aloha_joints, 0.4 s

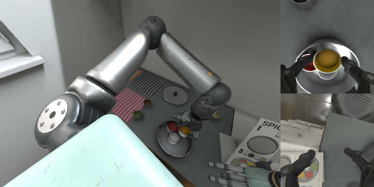R joints 120 50 -119 141 -72 7 62, 364 -221 895, 1 0 -100, -42 91 0, 61, tips 0 -35 145, 23 103 129, 0 44 147, -23 103 128. L joints 110 14 -113 117 -65 5 -104, 431 18 866, 7 -3 -100, -42 -91 0, 53, tips 0 37 145, 23 -103 129, 0 -34 146, -23 -95 135. Torso joints 663. Base. Head 45 48. Camera 110 54 1388, 47 47 -74, 71 -71 0
[1.919, 0.243, -1.965, 2.036, -1.131, 0.093, -1.816, 0.42, 0.000, 0.037, 0.145, 0.023, -0.103, 0.129, 0.000, -0.034, 0.146, -0.023, -0.095, 0.135, 2.099, 0.871, -2.084, 2.452, -1.252, 0.124, 1.083, 0.48, 0.000, -0.035, 0.145, 0.023, 0.103, 0.129, 0.000, 0.044, 0.147, -0.023, 0.103, 0.128, 0.663, 0.000, 0.000, 0.000, 0.786, 0.836]

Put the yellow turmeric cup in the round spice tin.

[1.904, 0.239, -1.975, 2.029, -1.123, 0.076, -1.821, 0.31, 0.000, 0.023, 0.143, 0.023, -0.103, 0.129, 0.000, -0.013, 0.141, -0.023, -0.095, 0.136, 2.099, 0.871, -2.084, 2.453, -1.252, 0.124, 1.084, 0.49, 0.000, -0.035, 0.145, 0.023, 0.103, 0.129, 0.000, 0.044, 0.147, -0.023, 0.103, 0.129, 0.663, 0.000, 0.000, 0.000, 0.785, 0.836]
